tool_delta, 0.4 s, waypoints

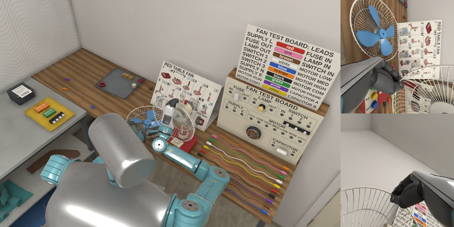R 43 882 949, 38 10 92, 6 -99 8, 0, tips 16 39 124, 21 50 125, 6 48 125. L -14 1125 1002, 95 -21 23, 0 -74 -67, 0, tips 16 -40 124, 21 -51 124, 5 -52 124. Base. Camera 1281, 2 71 70, 100 -2 0

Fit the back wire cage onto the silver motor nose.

R500501504501500500500t503529486i498482491m498489493 L502496502500500499500t503472487i498515492m500508496 B500500500
